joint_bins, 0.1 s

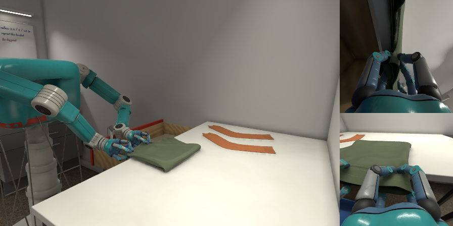R joints 83 0 -123 72 9 -91 -86, 564 -5 811, 99 -7 -9, -12 -70 -70, 8, tips 0 -11 120, 10 0 120, 0 10 119, -11 0 120. L joints 43 36 -73 90 -49 -46 -25, 589 115 813, 94 -33 -9, 29 65 70, 7, tips 0 11 121, 12 0 120, 0 -10 120, -10 0 119. Torso joints 407. Base. Camera 1026 -749 1177, -35 91 -21, 93 36 2

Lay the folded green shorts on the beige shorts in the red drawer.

130 130 129 131 129 128 127 0 128 128 128 128 128 128 128 128 128 128 128 128 129 129 128 130 132 128 125 0 128 128 128 128 128 128 128 128 128 128 128 128 128 128 128 128
